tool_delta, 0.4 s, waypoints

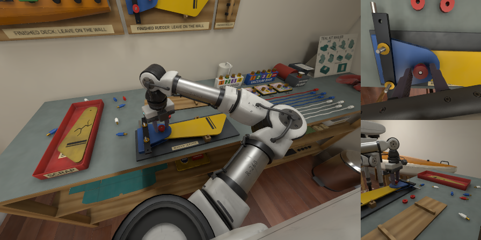R -81 395 352, 0 100 0, 86 0 51, 38. Base. Camera 474, 0 71 71, 100 0 0

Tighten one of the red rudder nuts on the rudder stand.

R500500500500500493462 B500500500
